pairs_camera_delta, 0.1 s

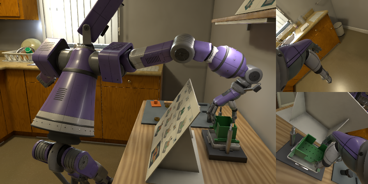R 364 122 938, 8 95 29, -99 4 15, 63, tips 15 7 124, 21 85 125, 4 85 125, -12 85 122. L -331 -119 1583, -1 96 29, -37 27 -89, 96, tips 15 12 123, 21 -106 124, 4 -106 125, -13 -107 122. Base. Camera 1356, 2 -96 -29

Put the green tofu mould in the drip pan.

R: position x=-1 y=+11 z=+3 rotation rx=-1.0 ry=-0.4 rz=-0.4 grip=-15 thumb thumb_x=+0 thumb_y=+24 thumb_z=-2 index index_x=+0 index_y=-14 index_z=-1 middle middle_x=+0 middle_y=-7 middle_z=+0 ring ring_x=+0 ring_y=-3 ring_z=+0 | L: position x=+0 y=+0 z=+0 | base forward=+0 left=+0 turn_left=+0.0
